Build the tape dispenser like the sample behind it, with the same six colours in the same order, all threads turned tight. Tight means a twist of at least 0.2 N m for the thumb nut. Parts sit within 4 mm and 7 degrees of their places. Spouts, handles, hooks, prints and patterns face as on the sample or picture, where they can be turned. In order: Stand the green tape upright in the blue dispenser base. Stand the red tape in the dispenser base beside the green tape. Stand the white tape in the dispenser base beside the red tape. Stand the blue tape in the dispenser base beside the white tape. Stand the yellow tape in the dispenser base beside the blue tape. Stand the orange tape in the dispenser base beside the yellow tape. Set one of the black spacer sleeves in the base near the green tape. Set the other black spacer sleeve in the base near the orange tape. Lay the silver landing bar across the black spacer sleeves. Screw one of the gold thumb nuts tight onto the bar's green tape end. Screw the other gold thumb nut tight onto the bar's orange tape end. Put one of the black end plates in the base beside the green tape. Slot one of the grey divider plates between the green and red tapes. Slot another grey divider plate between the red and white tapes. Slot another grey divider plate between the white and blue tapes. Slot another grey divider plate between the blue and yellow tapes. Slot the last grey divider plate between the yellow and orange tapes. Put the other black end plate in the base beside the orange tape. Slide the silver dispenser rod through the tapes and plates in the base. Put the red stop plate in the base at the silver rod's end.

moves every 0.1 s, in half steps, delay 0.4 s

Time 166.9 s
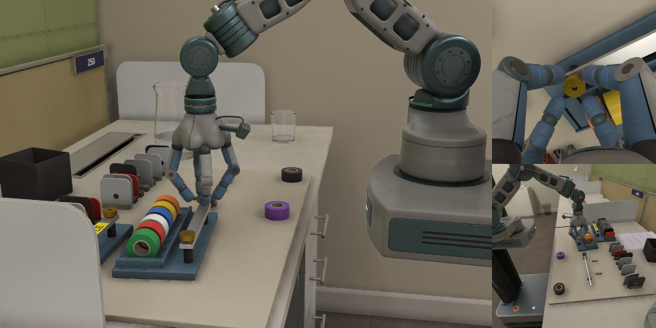C516 R477594530500600500404500471036t500473657i527500658m500527657r473500658e539492536

R502500499500394500500
R500500500500394500500
R500500500500394500500e500500500
R500500500501394502500
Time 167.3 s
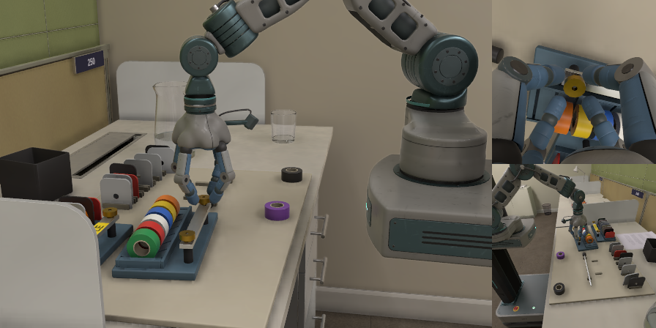C516 R477594530500600500452500412036t500473657i527500658m500527657r473500658e538492537

R500500500501394502500
R500500500500394500500
R500500500500396500500e500500500
R500502500500410500500
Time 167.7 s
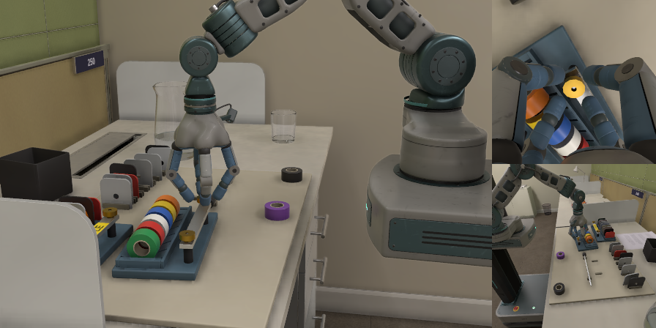C516 R477594530500600499528499404036t500473657i527500658m500527657r473500658e538491537

R500506500500436500500
R499508498500462500500
hold
hold
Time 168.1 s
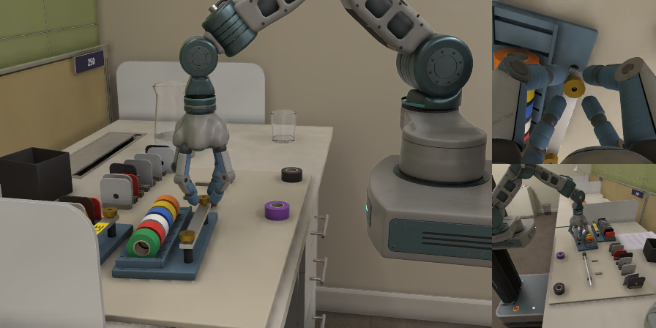C516 R477594530500600499587500451036t500473657i527500658m500527657r473500658e538490537

hold
hold
Rt500504500i495500500m500495500r505500500
hold
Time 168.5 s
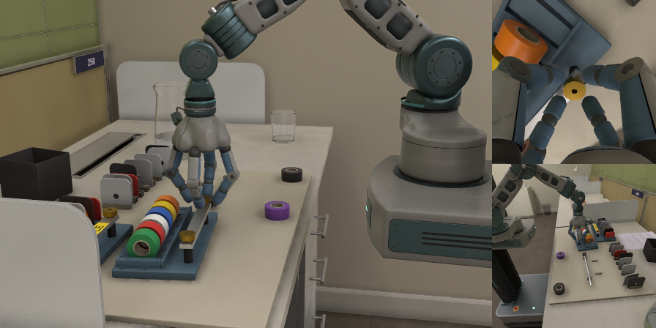C516 R477595530500600500598500481036t500473657i527500658m500527657r473500658e537491537

Rt500504500i495500500m500495500r506500500
Rt500504500i496500500m500495500r504500500
Rt500502501i499500500m500499500r501500500
Rt500502499i495500498m500496498r505500498
Rt500505497i488500494m500490495r511500494
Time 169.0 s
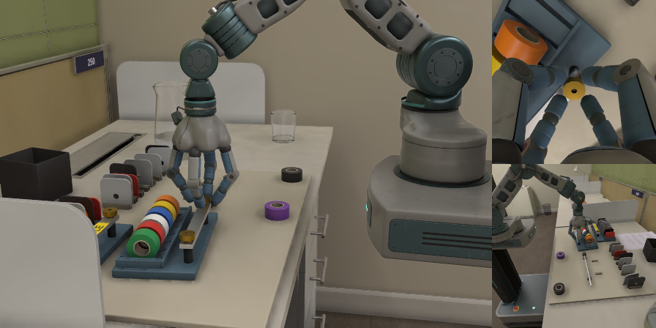C516 R477595530500600500598500481030t500475657i524500658m500524657r476500658e537491537

Rt500509495i483500491m500484492r517500491
R500500500500524500500
R500498500500566500500m500486493
R500498500500598500500i485500493r515500493e502506499
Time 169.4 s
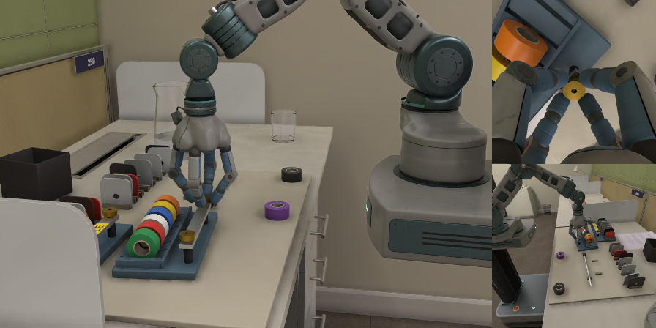C516 R477595530500600500598500480023t500479657i521500657m500520657r480500657e537491537

R500498500502610499500
R500498500502612499500
R500500500500612500500e504502500
R500498500500610500500
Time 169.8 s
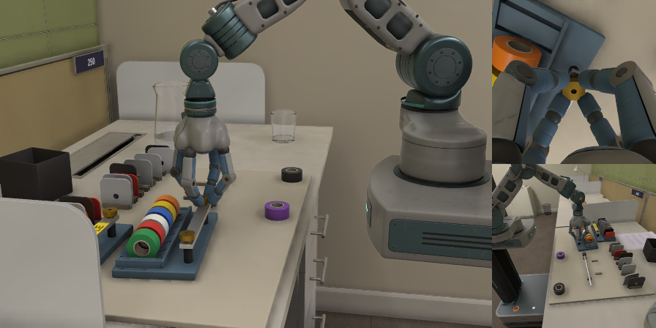C516 R477595530500600500587499451021t500480656i520500657m500519656r481500657e537491537

R501498502500610500500
R500500500500612500500e506504499
R500498500500612500500
R500498500500610500500
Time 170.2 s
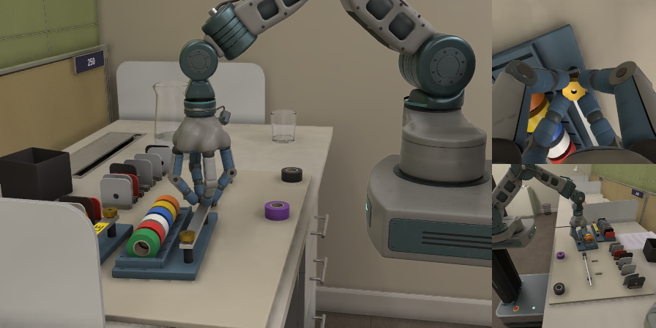C516 R477595530500600500525500403021t500480656i520500657m500519656r481500657e537491536

R500500500500610500500e504506498
R500498500500612500500
R500498500500612500500
R500500500499612498500
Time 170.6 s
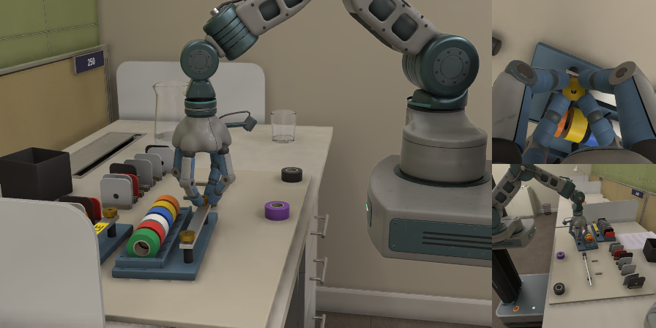C516 R477595530500600500447500415021t500480656i520500657m500519656r480500657e538492536

R500500500500612500500e504508498
R500500500500610500500
R500498500500610500500
R500500500500612500500
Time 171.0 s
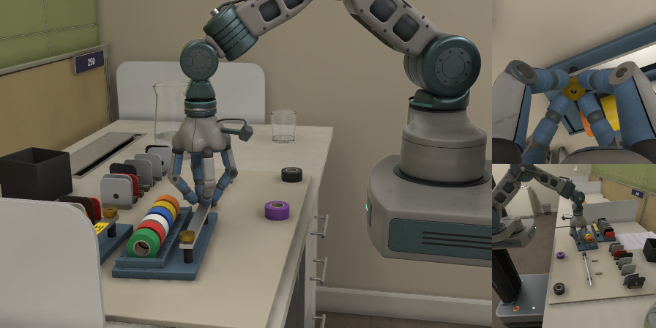C516 R477595530500600500402500481021t500480656i520500657m500519656r481500657e538493536

R500500500500612500500e506504499
R500500500498610501500
R500500500498610501500
R500500500500612500500e504506498
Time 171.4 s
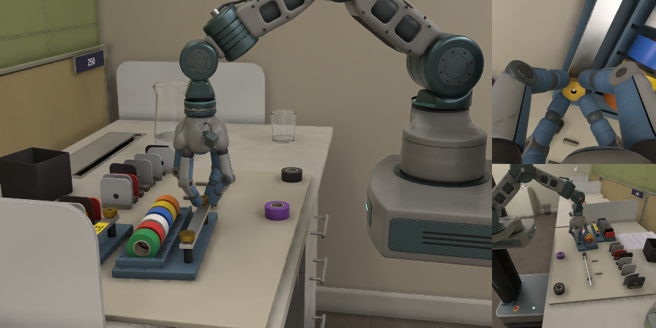C516 R477595530500600500418500558021t500480656i520500657m500519656r481500657e539494536

R500500500500612500500
R500500500500612500500
R500500500500610500500e504504498
R500500500500610500500
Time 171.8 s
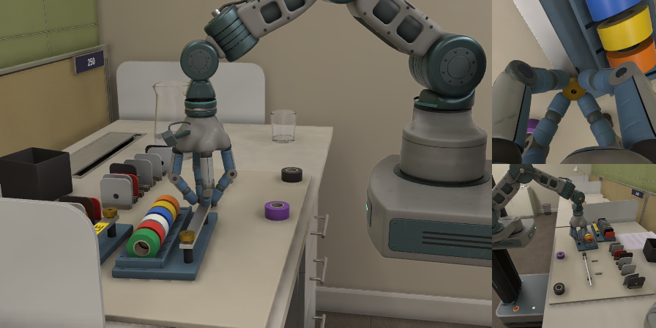C516 R477595530500600500486500599021t500480656i520500657m500519656r480500657e539494536

R500500500500612500500e504508498
R500500500500588500500
R500500500500544500500
hold
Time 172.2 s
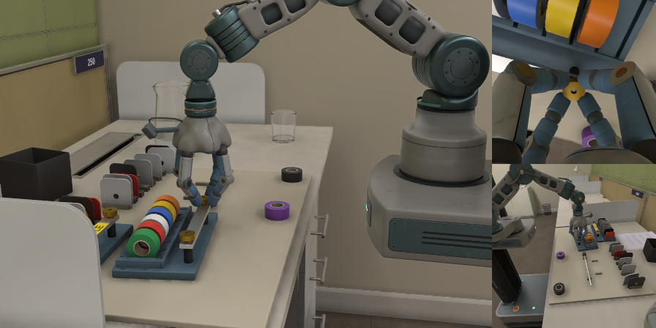C516 R477595530500600500562500578021t500480656i520500657m500519656r481500657e540495536

hold
Rt500505497i489500494m500490495r512500494
Rt500502499i496500498m500497498r504500498
Rt500499500i501500500m500501500r499500500
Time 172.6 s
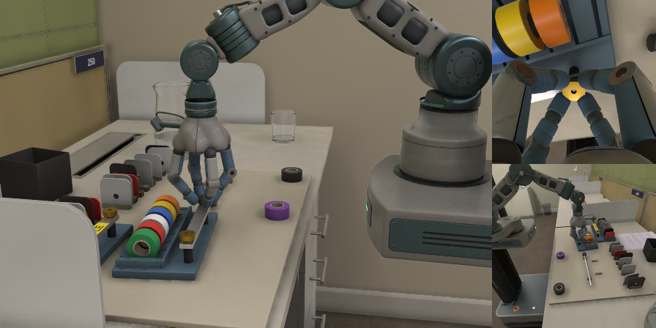C516 R477595530500600500592500539021t500480656i520500657m500519656r481500657e540496535

Rt500497500i503500500m500503500r497500500
Rt500496500i504500500m500504500r496500500
R500500500
Ri504500500m500503500r496500500
Rt500498501m500503501
R500498500500498500500t500498501r497500500
R500494500500486500500t500498501i502500500
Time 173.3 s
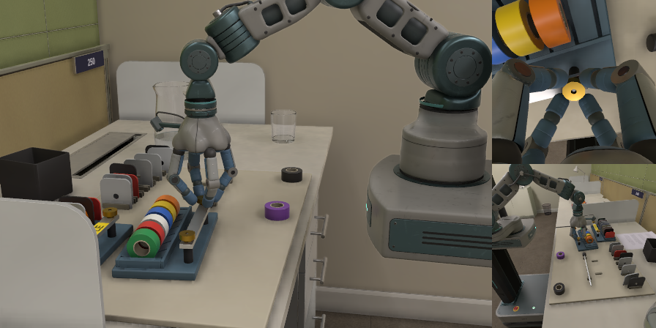C516 R477595530500600500592500539027t500477656i523500657m500522656r477500657e540496535

R500492500500470500500m500501500
R500494500500440500500m500501500
R500496500500410500500e500498500
R500498500500396500500
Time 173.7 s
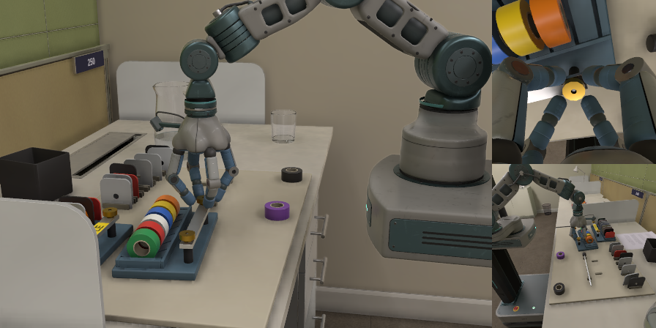C516 R477595530500600500591500541034t500474657i526500657m500526657r473500657e540496535

R500500500500394500500
R498500501501394502500
R500500500500394500500e500498500
R502500499500396500500
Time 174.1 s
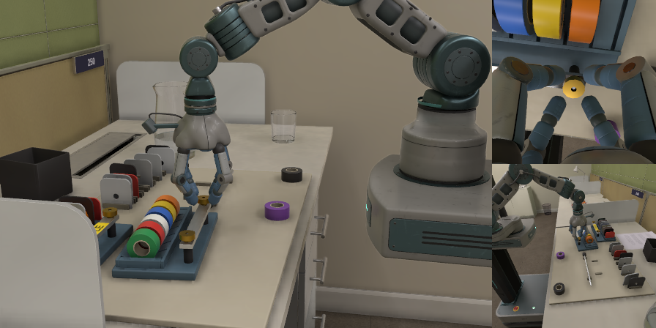C516 R477594530500600500560500580035t500473657i528500657m500527657r473500657e540495536

R500500500500396500500
R498500501500394500500e496496502
R500500500500394500500
R500500500500394500500
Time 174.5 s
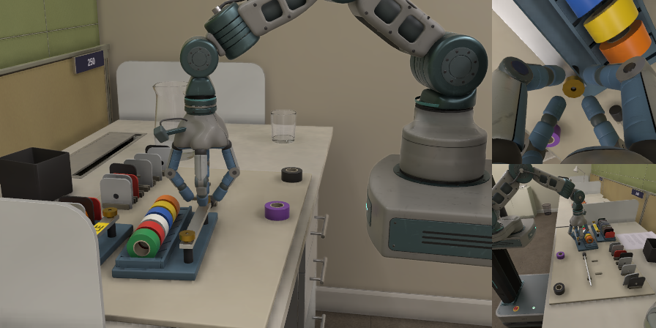C516 R477594530500600500487500599035t500473657i528500657m500527657r473500657e540494536

R500500500500394500500e498498501
R500500500500394500500
R500500500500394500500
R500500500500394500500e500500500
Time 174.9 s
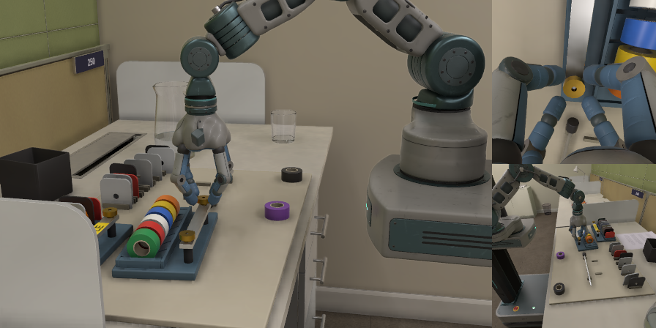C516 R477594530500600500422500562035t500473657i528500657m500527657r473500657e540493536

R500500500502394499500
R502498499500394500500
R498500501500396500500
R500500500500396500500e500498500
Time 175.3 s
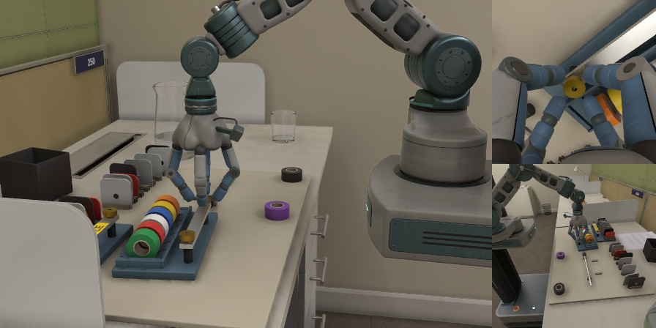C516 R477594530500600499401500489035t500473657i528500657m500527657r473500657e539492536

R500500500500394500500
R500500500500394500500
R500500500500394500500
R502500499500394500500e502498499
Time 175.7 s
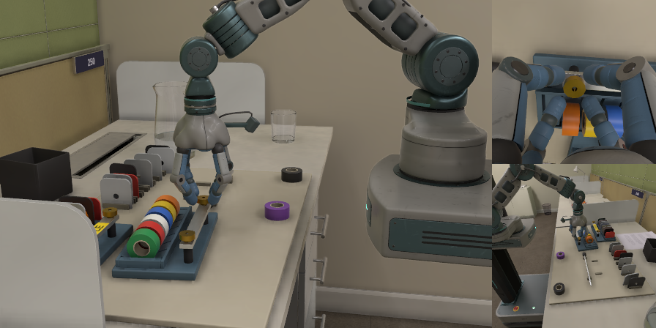C516 R477594530500600500436500423035t500473657i528500657m500527657r473500657e538492537

R500500500501394502500
R500500500501394502500
R500500500500394500500e500498500
R500500500500394500500
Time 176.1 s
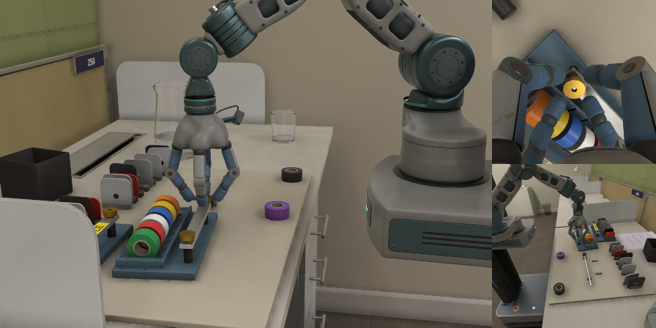C516 R477594530501600500518499402035t500473657i528500657m500527657r473500657e538491537

R500500500500400500500
R499504498500422500500
R500508500500450500500
R500506500501476502500
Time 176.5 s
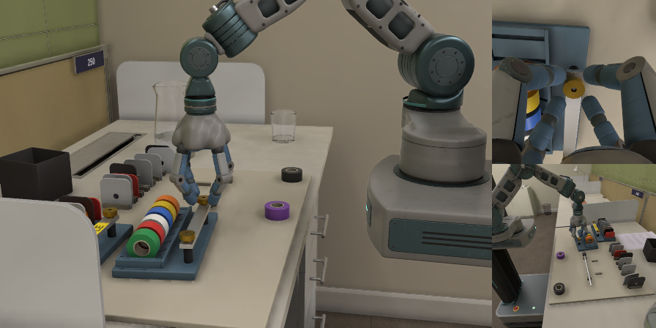C516 R477594530500600500576500435035t500473657i528500657m500527657r473500657e538490537

R500504500501492502500
hold
hold
Rt500504500i496500500m500496500r504500500
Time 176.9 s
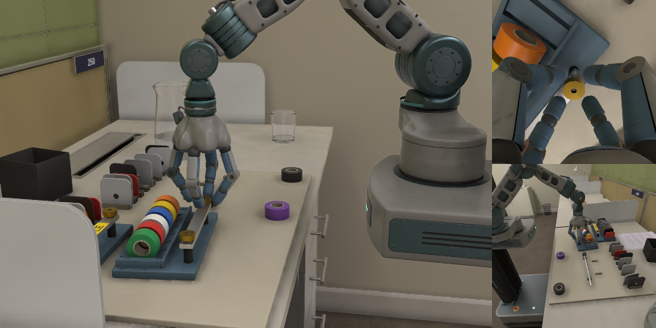C516 R477595530500600500598500479035t500473657i528500657m500527657r473500657e537490537

hold
Rt500504500m500496500r504500500
Rt500504500i496500500m500495500r504500500
Ri496500500r504500500
Rt500501500m500499500
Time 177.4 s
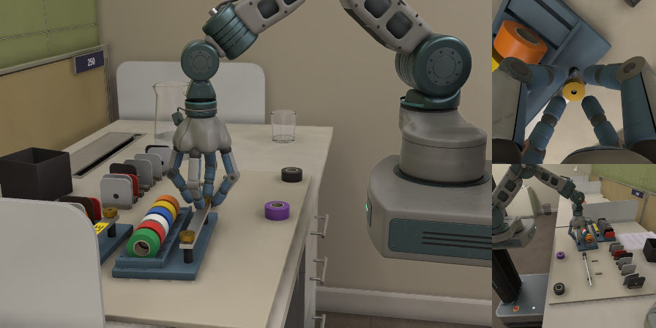C516 R477595530500600500598500481034t500474657i527500657m500526657r473500657e537490536

Rt500503498i496500498m500495497r505500498
Rt500507496i490500495m500488494r511500494
R500500500500508500500t500511495i485500493m500483492r516500492
R500498500500544500500i486500493e502504499
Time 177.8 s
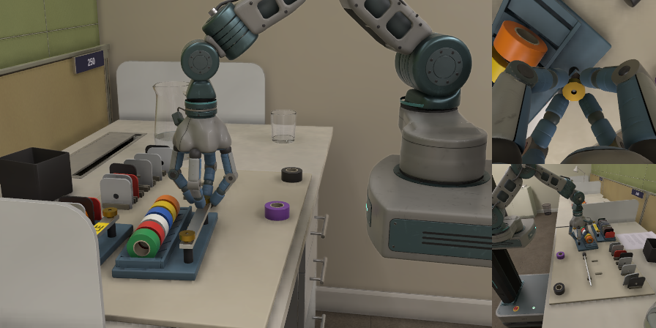C516 R477595530500600500598500480025t500478657i522500657m500522658r478500657e537490536

R500498500500586500500t500509496r514500493
R500498500500606500500e504510498
R500498500500610500500
R500498500500612500500
R500498500500612500500
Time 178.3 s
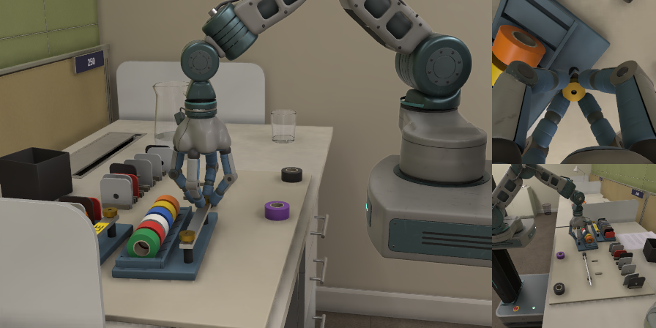C516 R477596530500600500592500460021t500480656i520500656m500520657r480500657e537491536

R500498500500612500500e502504499
R500498500498612501500
R500498500498610501500
R500498500500610500500e506502499
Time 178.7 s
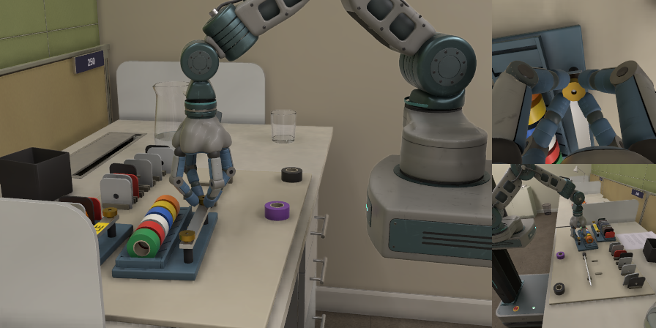C516 R477596530500600500544500410021t500480656i520500656m500520657r480500656e537491536

R500498500500612500500
R501498502500612500500
R501498502500610500500e502504499
R500498500500612500500
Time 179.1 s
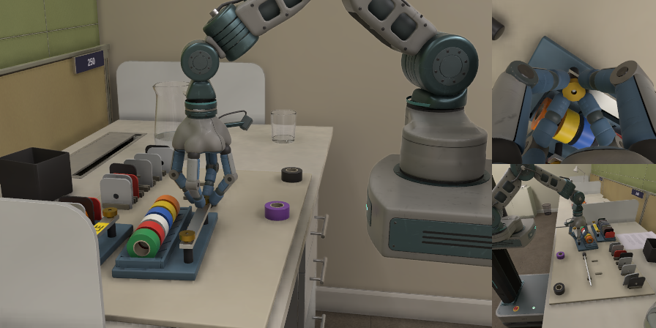C516 R477596530500600500465500406021t500480656i520500656m500520657r480500656e538492536

R500498500498612501500
R500498500498610501500e504506500
R500498500500610500500
R500498500500612500500
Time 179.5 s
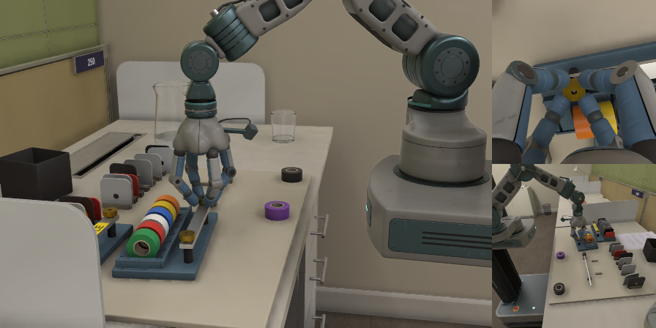C516 R477596530500600500408500461021t500480656i520500656m500520657r480500656e538493536

R500498500500612500500e504506498
R501498502500612500500
R501498502498612501500
R500500500498610501500
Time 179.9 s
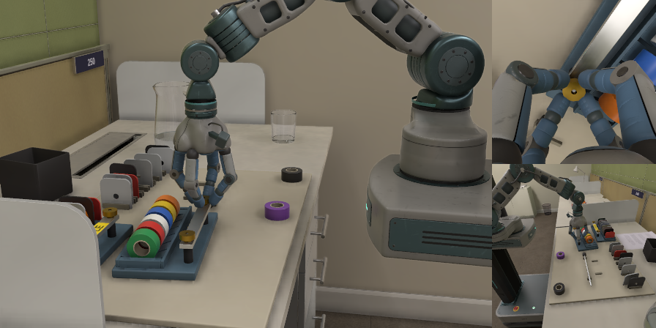C516 R477596530500600500408500540021t500480656i520500656m500520657r480500656e539494536

R500498500500610500500e505508498
R500498500500612500500
R500498500500612500500
R500500500500610500500
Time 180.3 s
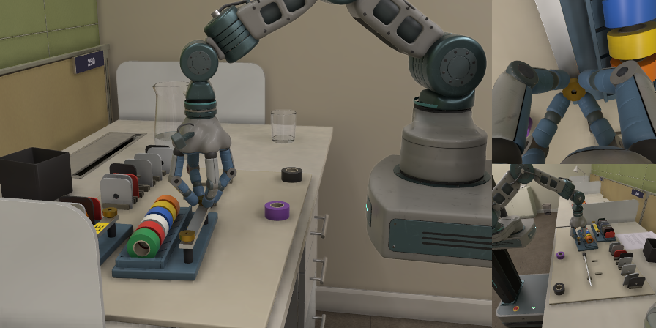C516 R477596530500600500467500594021t500480656i520500656m500520657r480500656e539495536

R500498500500610500500e504506498
R500498500500604500500
R500498500500566500500
R500500500500526500500
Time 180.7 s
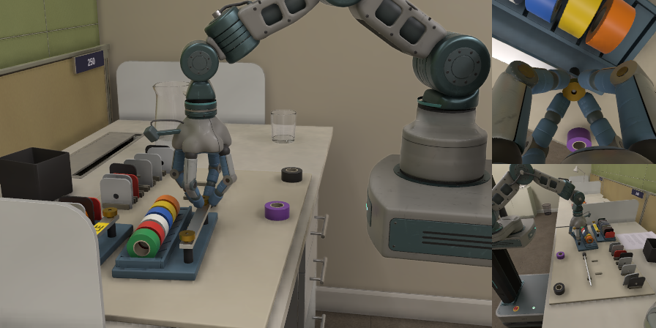C516 R477596530500600500546500589021t500480656i520500656m500520657r480500656e540496536

hold
hold
Rt500506497i491500495m500489494r510500495
Rt500502499i497500498m500496498r504500498
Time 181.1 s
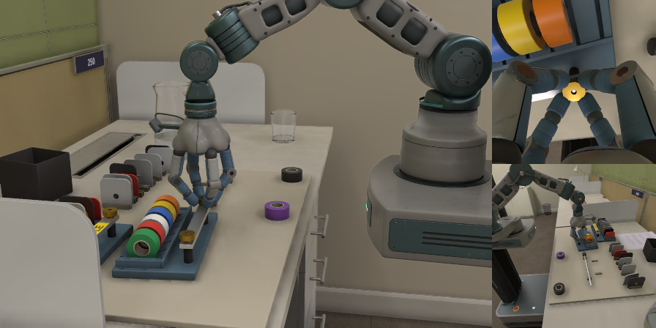C516 R477596530500600500591500540021t500480656i520500656m500520657r480500656e540497535

Rt500499500i501500500m500501500r499500500
Rt500497500i503500500m500503500r497500500
Rt500496500i504500500m500504500r496500500
hold
Rt500498500m500503500r497500500
Rt500498501i502500501m500503501
R500498500500498500500t500498501i502500501r498500501
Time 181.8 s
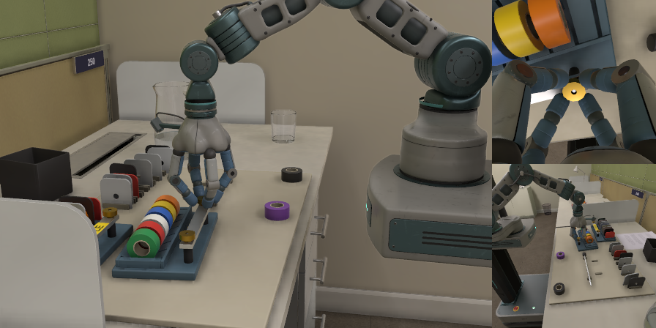C516 R477596530500600500592500538025t500478657i522500656m500522657r478500657e540496535

R500494500500486500500i502500501
R500492500500470500500t500499500m500501500
R500494500500438500500t500499500r499500500
R500496500500410500500e500498500
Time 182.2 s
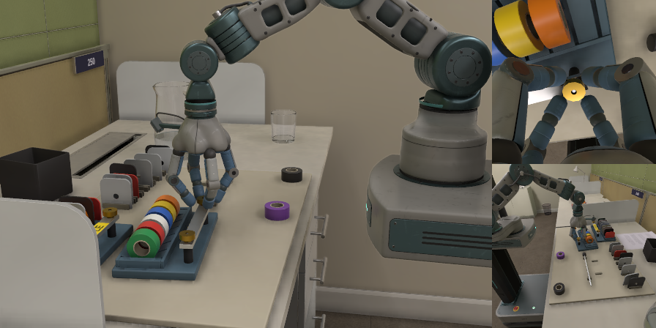C516 R477596530500600500592500539033t500474657i525500657m500526657r474500657e540496535

R500498500500398500500i501500500
R503500501500394500500
R500500500500394500500e500498500
R500500500500394500500
